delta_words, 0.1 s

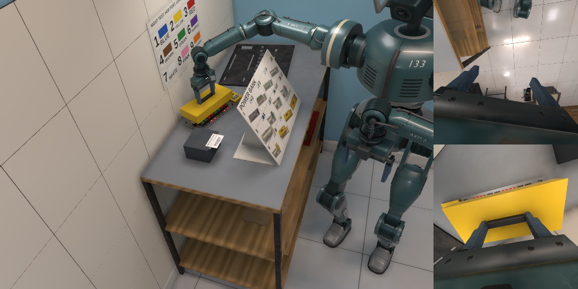R -168 938 1334, -1 100 0, -67 0 -74, 79. L 332 822 724, 0 100 0, 75 0 -67, 110. Base. Camera 1044, -9 68 73, 99 13 0

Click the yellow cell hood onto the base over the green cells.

R right 3 down 10 near 1 tipaway 0 close 6 L right 0 B500500500
